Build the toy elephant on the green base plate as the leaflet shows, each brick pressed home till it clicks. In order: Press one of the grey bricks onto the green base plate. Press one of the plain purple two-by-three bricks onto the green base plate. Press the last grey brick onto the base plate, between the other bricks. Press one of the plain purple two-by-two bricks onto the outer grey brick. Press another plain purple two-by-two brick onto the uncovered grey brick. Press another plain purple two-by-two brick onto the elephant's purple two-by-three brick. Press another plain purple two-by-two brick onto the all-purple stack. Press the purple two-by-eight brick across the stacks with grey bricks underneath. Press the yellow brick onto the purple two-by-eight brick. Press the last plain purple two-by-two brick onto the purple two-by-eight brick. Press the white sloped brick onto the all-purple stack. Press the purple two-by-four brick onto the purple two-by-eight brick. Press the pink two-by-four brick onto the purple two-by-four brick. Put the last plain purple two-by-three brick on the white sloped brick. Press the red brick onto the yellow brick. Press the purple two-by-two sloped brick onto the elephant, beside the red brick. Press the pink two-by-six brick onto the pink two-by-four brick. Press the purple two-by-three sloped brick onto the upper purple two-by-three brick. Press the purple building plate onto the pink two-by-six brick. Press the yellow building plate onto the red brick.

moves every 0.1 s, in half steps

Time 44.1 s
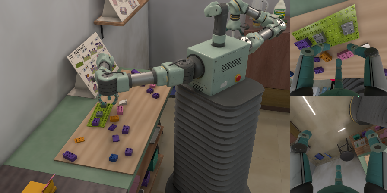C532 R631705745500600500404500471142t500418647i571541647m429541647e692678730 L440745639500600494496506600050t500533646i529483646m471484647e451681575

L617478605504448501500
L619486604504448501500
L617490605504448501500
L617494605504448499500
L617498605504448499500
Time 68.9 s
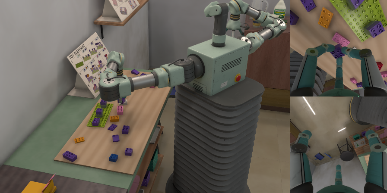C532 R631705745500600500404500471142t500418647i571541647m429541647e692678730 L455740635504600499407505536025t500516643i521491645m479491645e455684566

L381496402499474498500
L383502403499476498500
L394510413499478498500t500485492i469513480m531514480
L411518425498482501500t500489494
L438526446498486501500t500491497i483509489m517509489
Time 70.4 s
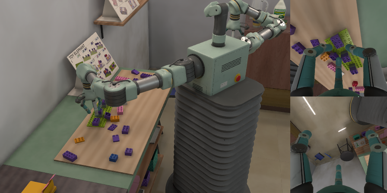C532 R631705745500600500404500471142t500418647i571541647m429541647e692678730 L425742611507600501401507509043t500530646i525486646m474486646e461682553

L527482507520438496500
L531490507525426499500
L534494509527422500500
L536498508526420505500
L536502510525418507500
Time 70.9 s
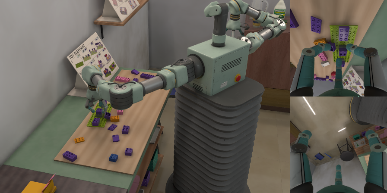C532 R631705745500600500404500471142t500418647i571541647m429541647e692678730 L431740614501598521410510458047t500531646i527485647m472485646e469679542

L536504510524418510500e545498449
L536506510524418511500
L536508510521418515500
L537512512520418517500
L537514512518422518500
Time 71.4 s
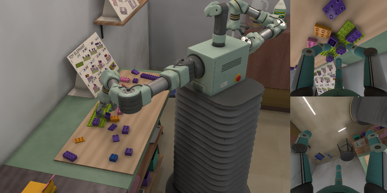C532 R631705745500600500404500471142t500418647i571541647m429541647e692678730 L438742616474592530450514414047t500531646i527485647m472485646e478679533

L533516513514430519500
L528518510511440517500
L519518509508454514500
L512518505507468508500
L507516502503482503500
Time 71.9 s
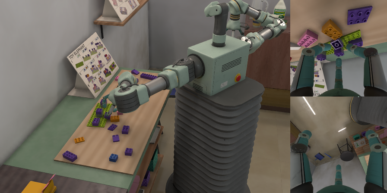C532 R631705745500600500404500471142t500418647i571541647m429541647e692678730 L443746619452585521488518402047t500531646i527485647m472485646e474680537

L504512499501492502500
L501506498
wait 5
L502498499
hold
hold
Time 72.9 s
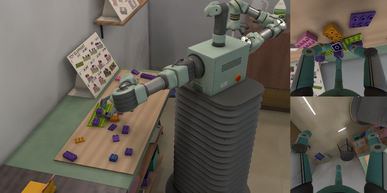C532 R631705745500600500404500471142t500418647i571541647m429541647e692678730 L444748619451585520492518402047t500531646i527485647m472485646e472681539

L502498499
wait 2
L494514502500502500500
L489530503
L484536503
L486528502
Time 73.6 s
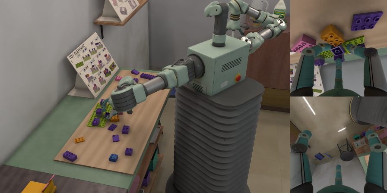C532 R631705745500600500404500471142t500418647i571541647m429541647e692678730 L441753619451585520491518402047t500531646i527485647m472485646e471682540

L492518500
L496508501
hold
hold
hold
Lt500492500i493504500m507503500
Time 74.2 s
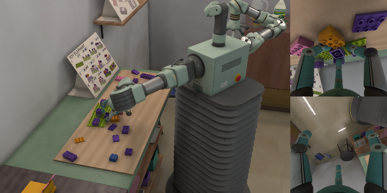C532 R631705745500600500404500471142t500418647i571541647m429541647e692678730 L441755620451585520491518402047t500531646i527485647m472485646e470682541

Lt500489500i490506500m510505500
Lt500488500i490506500m510505500
Lt500500499i499500499m501500499
Lt500499498i493503496m506503496
Lt500494496i486506492m513507493
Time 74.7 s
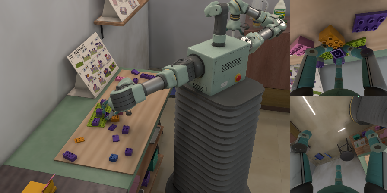C532 R631705745500600500404500471142t500418647i571541647m429541647e692678730 L441755620451585520491518402032t500522645i522489646m478489646e470682541

Lt500488495i481509490m518510491
Lm518508492
Lt500491496i483508492
Lt500492496m517506492
hold
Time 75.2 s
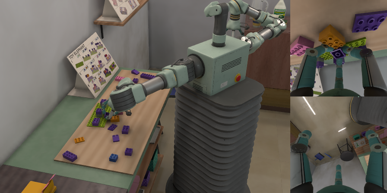C532 R631705745500600500404500471142t500418647i571541647m429541647e692678730 L441755620451585520491518402028t500520644i521490645m479490645e470682541

hold
L502484499
L502466499500502500500
L507448504499512498500
L513440509497528497500
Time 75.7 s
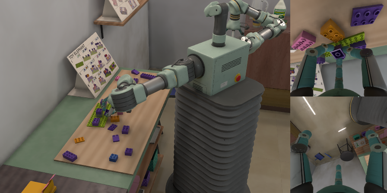C532 R631705745500600500404500471142t500418647i571541647m429541647e692678730 L441749620452585522487517402028t500520644i521490645m479490645e471681540

L522448518496550493500
L533462526493570492500
L536474531491584490500
L538482535489588491500
L538486535489588491500i482506492m517505493
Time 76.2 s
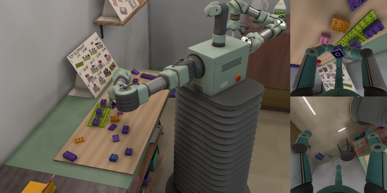C532 R631705745500600500404500471142t500418647i571541647m429541647e692678730 L449742627475590536438514423028t500520644i521490645m479490645e474679537

L540488536488588493500
L540490536488590495500
L541490538487590498500
L541492538485590498500
L541494538485588500500
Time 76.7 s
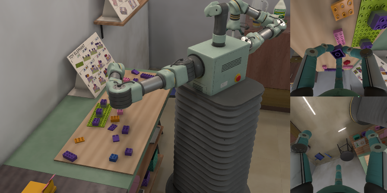C532 R631705745500600500404500471142t500418647i571541647m429541647e692678730 L458741636504594534403511479028t500519644i521490645m479490645e467680545

L541496538487588504500
L543496537487588506500
L543496537488588508500e450514584
L543496537488588510500e454508589
L543496537491588511500
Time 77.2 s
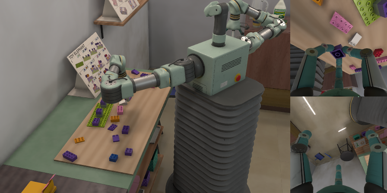C532 R631705745500600500404500471142t500418647i571541647m429541647e692678730 L468741644516597517411508544028t500519644i521490645m479490645e457684562

L543498537491588513500
L544500537497586518500
L546502536507586523500m518505492
L546504534521584529500
L545504530536582531500i483506492m516507492
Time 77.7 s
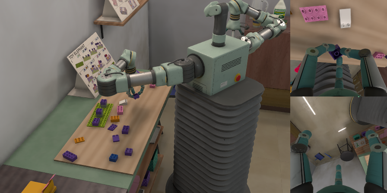C532 R631705745500600500404500471142t500418647i571541647m429541647e692678730 L477741653508599512457492590022t500512641i521494645m479491645e450685578

L545506530547582530500t500499500m516506493
L542508527551580522500
L529506519536556514500
hold
L502500501506506500500
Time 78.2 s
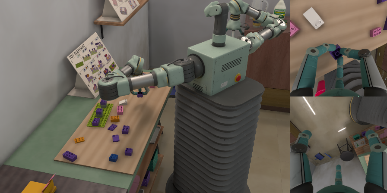C532 R631705745500600500404500471142t500418647i571541647m429541647e692678730 L484743658505593536502464593021t500512641i520495644m478493644e452687573

hold
hold
hold
L502502499492500500500
L502508499482500501500
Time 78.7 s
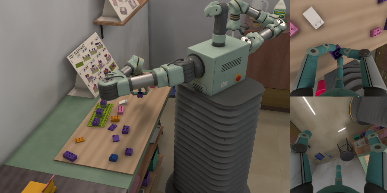C532 R631705745500600500404500471142t500418647i571541647m429541647e692678730 L484743658505594534501466594021t500512641i520495644m478493644e452687573

L501516504470500503500
L501522504461500503500
L500526506455500503500
L502528506455500503500
L501528504453500504500
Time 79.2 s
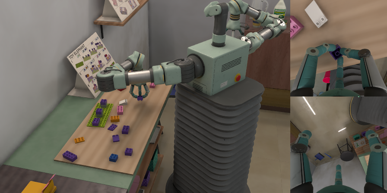C532 R631705745500600500404500471142t500418647i571541647m429541647e692678730 L484749659504600503502496600021t500512641i520495644m478493644e448687593

L503528503455500503500
L501526504457500502500
L501524504461500503500
L501520502473500502500
L501514502
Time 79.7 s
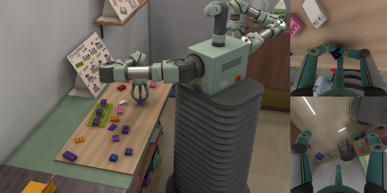C532 R631705745500600500404500471142t500418647i571541647m429541647e692678730 L484755659502597475502525597021t500512641i520495644m478493644e448687613

L499508504
L500504508
L502504512
L500504515
L500506515
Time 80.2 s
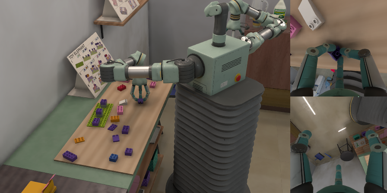C532 R631705745500600500404500471142t500418647i571541647m429541647e692678730 L484756662502597474501526597021t500512641i520495644m478493644e449688616

L501506510
hold
hold
hold
L499498498500500500500
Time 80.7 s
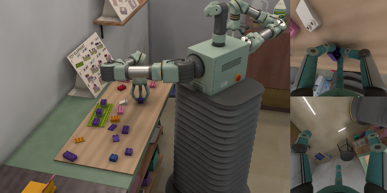C532 R631705745500600500404500471142t500418647i571541647m429541647e692678730 L484757663502597474501526597021t500512641i520495644m478493644e449688618

hold
hold
Li484503494
hold
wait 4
L500502500
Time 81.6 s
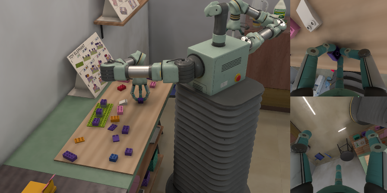C532 R631705745500600500404500471142t500418647i571541647m429541647e692678730 L484757663502596474501526596021t500512641i520495644m478493644e449688618

L501506504
L500508508
L500510508
L500508508
L502504508502500499500
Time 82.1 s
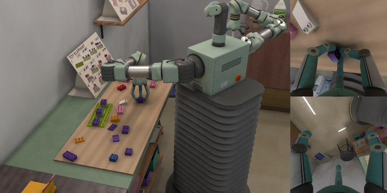C532 R631705745500600500404500471142t500418647i571541647m429541647e692678730 L484758665502596474501526596021t500512641i520496644m478494644e450689620

L500500508506500498500
L500500506508500500500
L499502504512500498500
L501502502515500500500
L501502502514500498500
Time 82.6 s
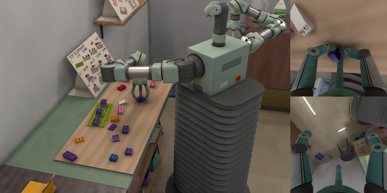C532 R631705745500600500404500471142t500418647i571541647m429541647e692678730 L484758667502598478502521598021t500512641i520496644m478493644e449690618

L501502502510500499500m517504493
hold
hold
hold
hold
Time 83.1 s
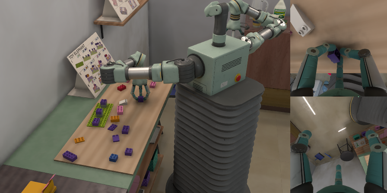C532 R631705745500600500404500471142t500418647i571541647m429541647e692678730 L484758667503599483501516599021t500512641i520495644m478493645e449691616

hold
hold
hold
hold
hold
hold
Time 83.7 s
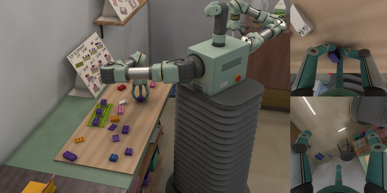C532 R631705745500600500404500471142t500418647i571541647m429541647e692678730 L484758667503599483501516599021t500512641i520495644m478493645e449691616

hold
hold
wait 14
L501504496516500499500
L500502492533500498500
L498502488549500498500
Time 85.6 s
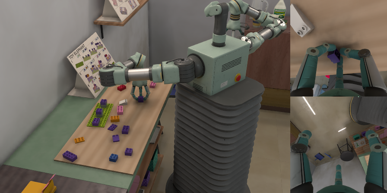C532 R631705745500600500404500471142t500418647i571541647m429541647e692678730 L485758667503600495502505600021t500512641i520495644m479493644e448692611

L498502488560500497500
L499502490563500496500
L499502490561500496500
L500502492553500497500
L500502494543500498500
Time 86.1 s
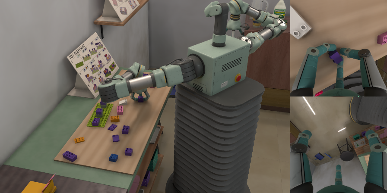C532 R631705745500600500404500471142t500418647i571541647m429541647e692678730 L484758666505594534501466594021t500512641i520496644m478494644e451696583

L499500498522500498500
L500498500504500499500
L500496506479500500500
L502494512461500501500
L503494516447500503500
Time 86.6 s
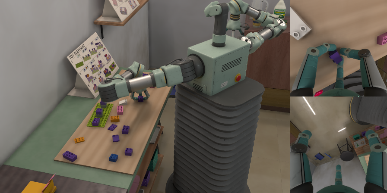C532 R631705745500600500404500472142t500418647i571541647m429541647e692678730 L484757667506594533501467594021t500512641i520496644m478494644e450696584

L503498516441502505500
L503500516437502504500
L502502514439500504500
L503502511443500505500
L503504510451500504500
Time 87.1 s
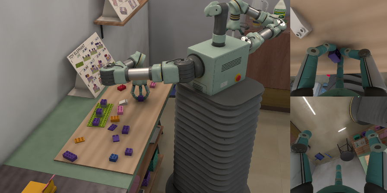C532 R631705745500600500404500471142t500418647i571541647m429541647e692678730 L484758669502599484502516599021t500512641i520496644m478494644e449692615

L502504508468500503500
L501506504
hold
L501504498
hold
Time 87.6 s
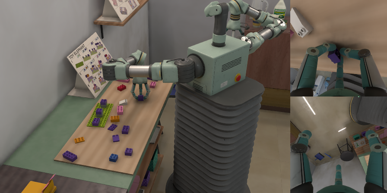C532 R631705745500600500404500471142t500418647i571541647m429541647e692678730 L484758670501596474501526596021t500512641i521496644m479494644e451690624

hold
hold
hold
hold
hold
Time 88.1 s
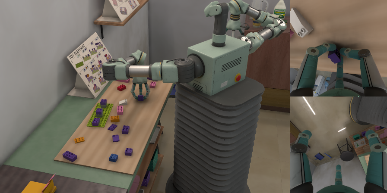C532 R631705745500600500404500471142t500418647i571541647m429541647e692678730 L485758670501596474501526596021t500512641i521496644m479494644e451690624

L501500498m515505494
L501498496t500504501i488500496m511503496
Lt500512504i498495500m502497500
L501498496t500519505i506490502m493493502
Lt500517504i508489502m492491502
